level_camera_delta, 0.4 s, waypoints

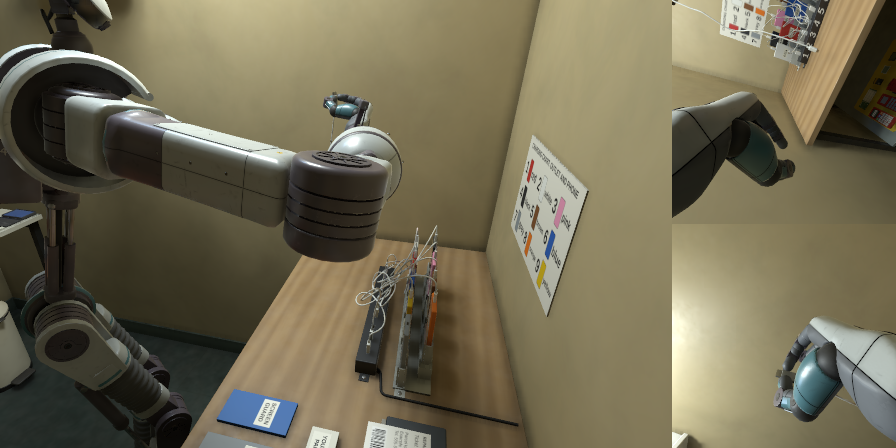R -4 149 1090, -69 -31 65, 68 1 73, 2, tips 25 43 133, 27 73 136, 9 55 79. L -265 558 1341, 39 76 52, -89 17 42, 10, tips 21 -37 153, 23 -80 154, 9 -55 92. Base. Camera 718, 1 44 90, 100 -2 0

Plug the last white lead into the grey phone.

R483500493500498500498t500504499i501496499m500500501 L500500500500500500501t500500500i500500500m500500500 B500500500
